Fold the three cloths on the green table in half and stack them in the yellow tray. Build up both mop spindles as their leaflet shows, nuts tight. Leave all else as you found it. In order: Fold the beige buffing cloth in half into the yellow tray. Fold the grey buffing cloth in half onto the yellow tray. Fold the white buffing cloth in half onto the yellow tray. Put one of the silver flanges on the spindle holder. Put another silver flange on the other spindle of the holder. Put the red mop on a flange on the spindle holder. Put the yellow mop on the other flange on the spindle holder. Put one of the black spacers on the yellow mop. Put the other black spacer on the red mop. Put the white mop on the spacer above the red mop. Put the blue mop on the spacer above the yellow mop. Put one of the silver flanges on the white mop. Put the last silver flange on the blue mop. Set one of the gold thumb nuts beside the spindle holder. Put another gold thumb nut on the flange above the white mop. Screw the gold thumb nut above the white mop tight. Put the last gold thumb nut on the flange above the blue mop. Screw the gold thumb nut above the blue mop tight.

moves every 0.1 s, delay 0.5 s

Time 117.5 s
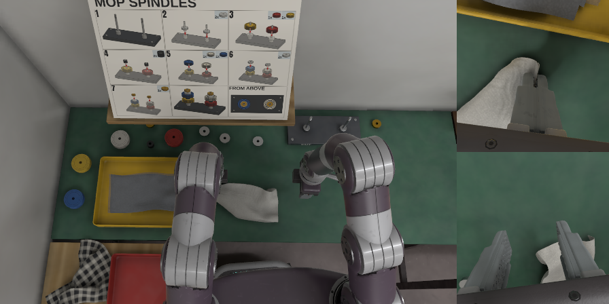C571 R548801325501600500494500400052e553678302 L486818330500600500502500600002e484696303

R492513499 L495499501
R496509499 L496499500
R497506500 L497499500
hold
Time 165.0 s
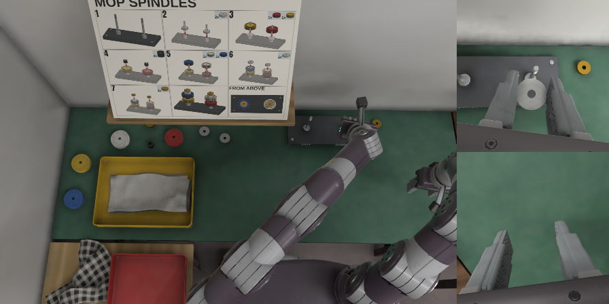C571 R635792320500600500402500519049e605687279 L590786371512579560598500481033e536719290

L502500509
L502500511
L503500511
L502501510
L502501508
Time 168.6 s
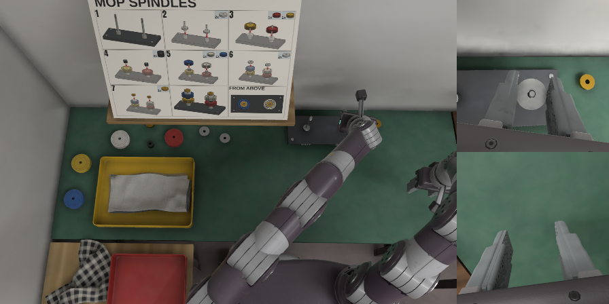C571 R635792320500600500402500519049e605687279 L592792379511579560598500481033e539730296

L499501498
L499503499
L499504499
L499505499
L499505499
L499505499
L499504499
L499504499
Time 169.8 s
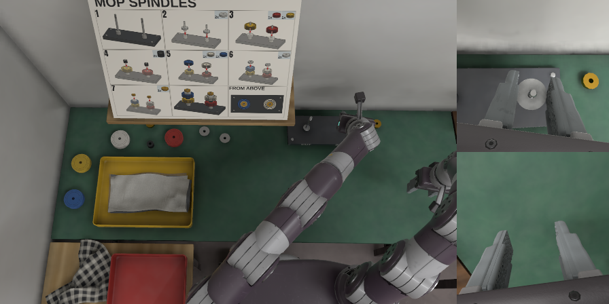C571 R635792320500600500402500519049e605687279 L592796379511579560598500481033e540731296

L499505499
L499505499
L499505499
L499504499
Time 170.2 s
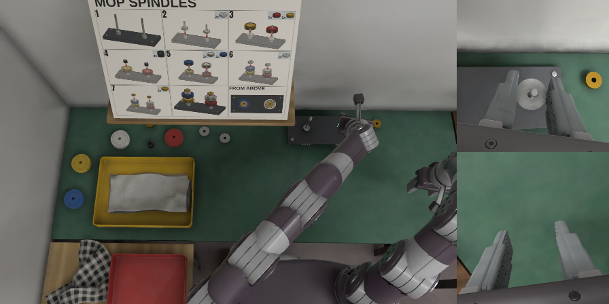C571 R635792320500600500402500519049e605687279 L592798379511579560598500481033e540733296

L499504499
L499504498
L499505498
L499504499
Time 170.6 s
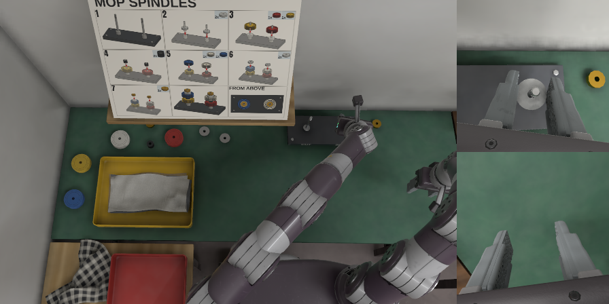C571 R635792320500600500402500519049e605687279 L593801379511579560598500481033e540734296

L499505499
L499504499
L499505499
L499505499
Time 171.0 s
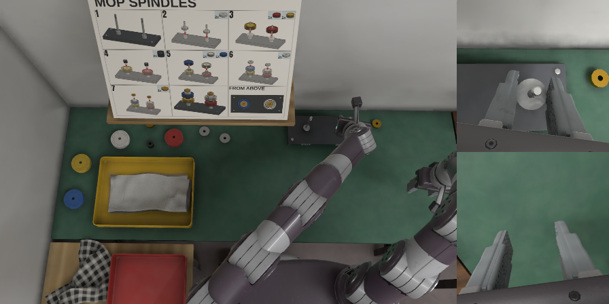C571 R635792320500600500402500519049e605687279 L593803379511579560598500481033e540735297

L499505499
L499504499
L499503499
L499502499
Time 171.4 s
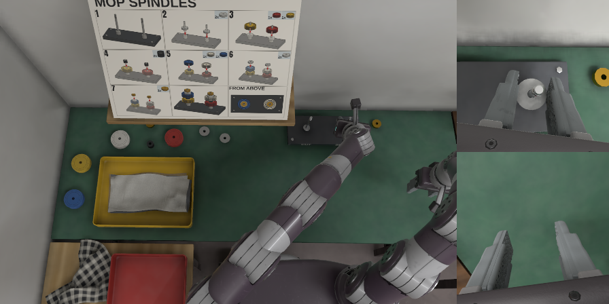C571 R635792320500600500402500519049e605687279 L593806379511579560598500481033e541737297

L499502498
L499502498
L499501499
L498501499
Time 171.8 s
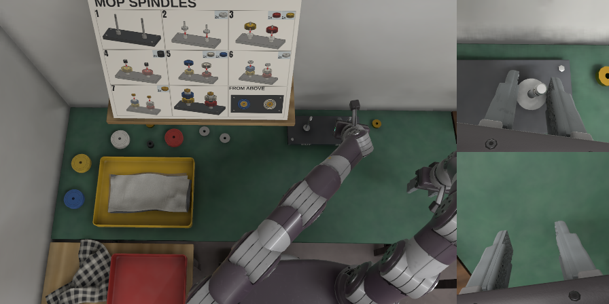C571 R635792320500600500402500519049e605687279 L593808379511579560598501481033e541738297

L499501499
hold
L499500499
hold
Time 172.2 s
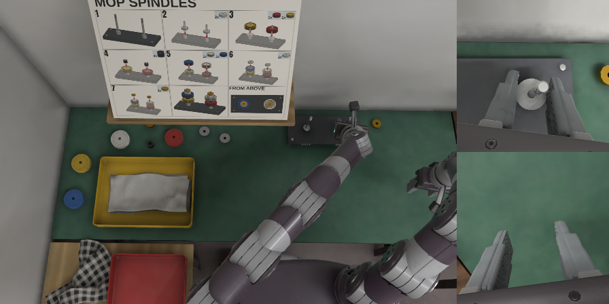C571 R635792320500600500402500519049e605687279 L593809379512579560598500481033e541739297

hold
hold
hold
L499500498
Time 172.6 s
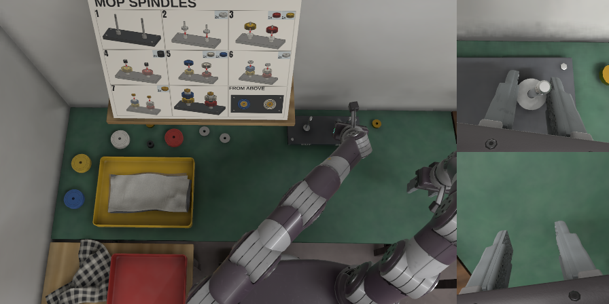C571 R635792320500600500402500519049e605687279 L593810379511579560598500481033e541740297

L499501498
L499499499
hold
hold
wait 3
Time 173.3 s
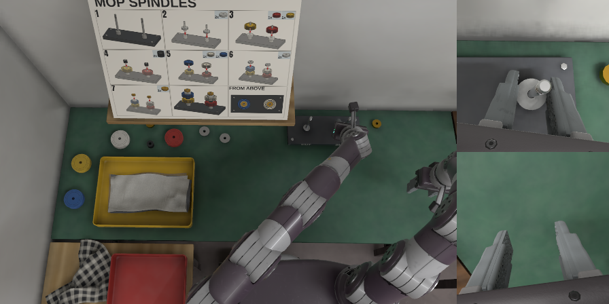C571 R635792320500600500402500519049e605687279 L593810379512579561598500481033e541740297

L499499499500500500517
hold
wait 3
L499498498
L498498497
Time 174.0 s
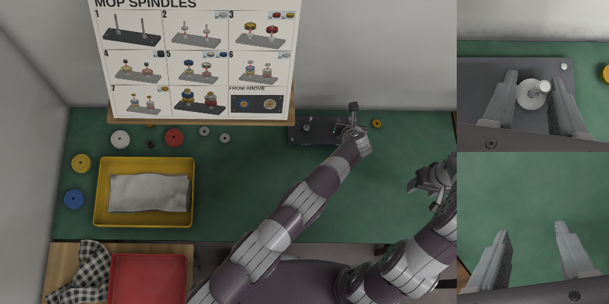C571 R635792320500600500402500519049e605687279 L593811379511579560598500481050e541740298

L498498494
L497497490
L496495485500500499500
L493494481
L490494478
L484494477500499500500
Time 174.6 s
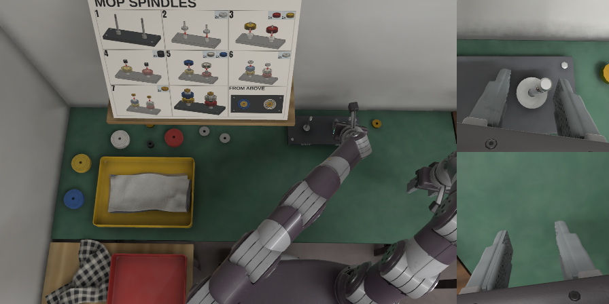C571 R635792320500600500402500519049e605687279 L592810378511579560598501481050e541739297

L477493476500498500500
L469493477500496500500
L462493478499495500500
L457494480499494501500
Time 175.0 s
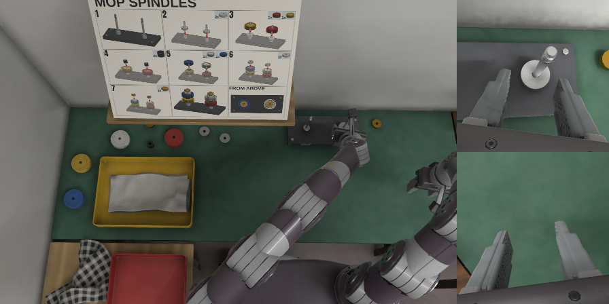C571 R635792320500600500402500519049e605687279 L590809373512579561598500481050e540733294

L453494482499494501500
L451495485500493501500
L450497488500492500500
L449499493500491500500
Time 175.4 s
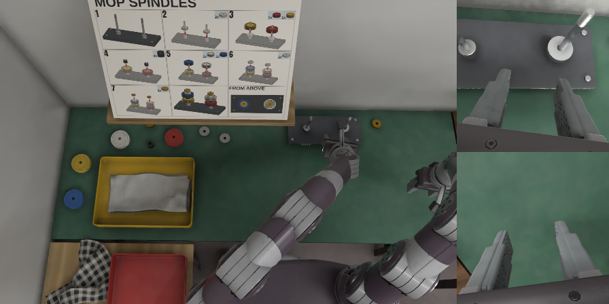C571 R635792320500600500402500519049e605687279 L580806363511578561599499484050e535723288

L448499497499491501500
L447500499499491501500
L447500500500490501500
L448501500500490501500
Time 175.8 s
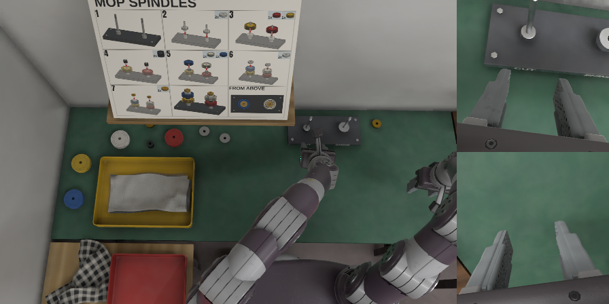C571 R635792320499600500402500519049e605687279 L559804356505578562600499494050e522714281

L448500501500490501500
L449501503500491500500
L452502505500491500500
L458503508500492501500
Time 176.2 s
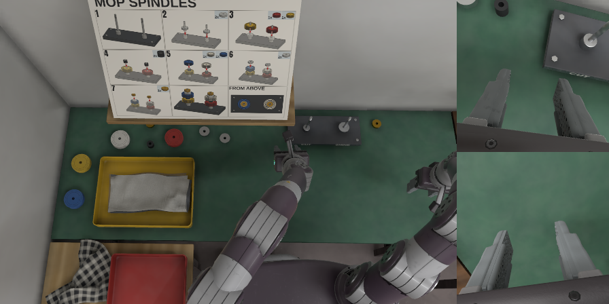C571 R635792320500600500402500519049e605687279 L540805356498579561600499505050e515711279

L463505511500493501500
L468506516500495500500
L472507519501495500500
L475507521501496501500
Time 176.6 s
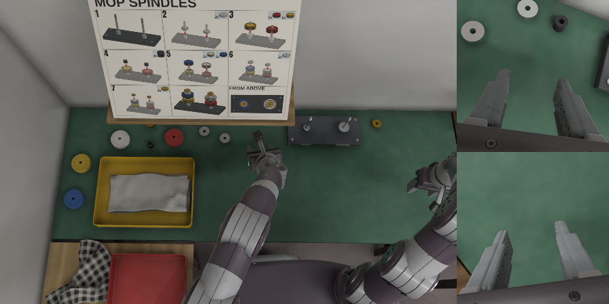C571 R635792320500600500402500519049e605687279 L517806358489579560598499519050e504710279

L478507520500496501500
L482505518500497500500
L485504514501498500500
L489502510
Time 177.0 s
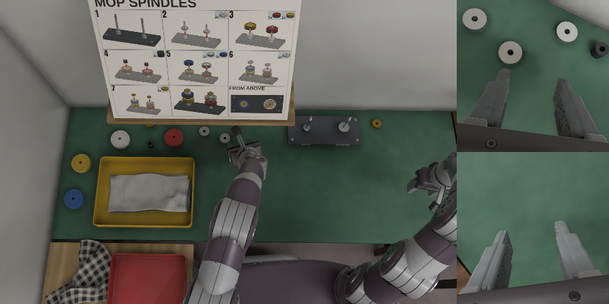C571 R635792320500600500402500519049e605687279 L504808364484579559596499527050e500713284

L493501506501499500500
hold
hold
hold
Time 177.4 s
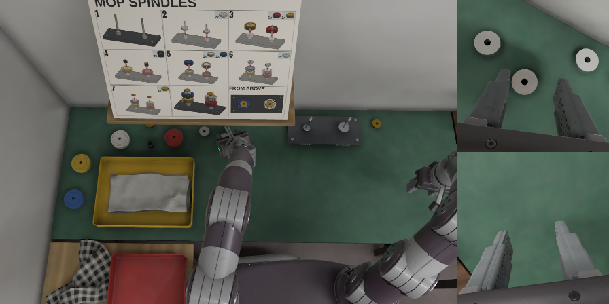C571 R635792320500600500402500519049e605687279 L496811372481579558595500531050e498716290

hold
L499501500
L499502500
L499505499
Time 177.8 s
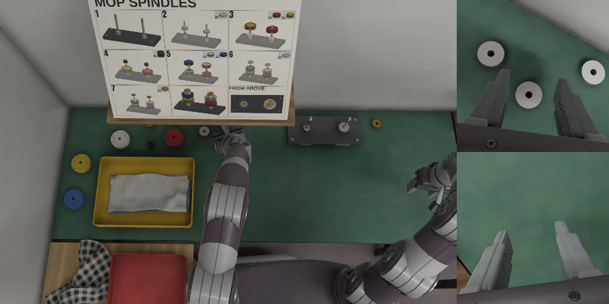C571 R635792320500600500402500519049e605687279 L494812373481579559595499532050e497717292

L499506499
L499507499
L499507499
L499507499
L499507499
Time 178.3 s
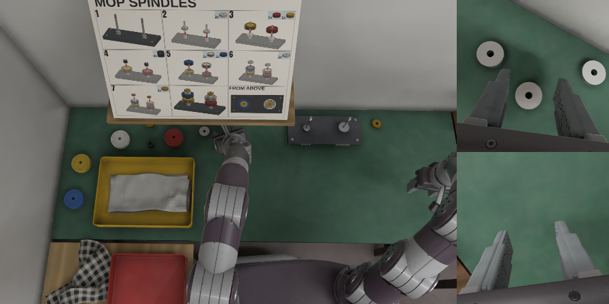C571 R635792320500600500402500519049e605687279 L494813374481579559595499532050e497718292

L499505499
L499503499
hold
hold
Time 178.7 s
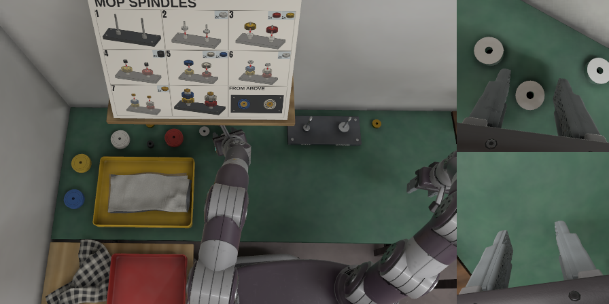C571 R635792320500600500402500519049e605687279 L494816374481579559595499532050e497721292

hold
L500500499
hold
L499501499
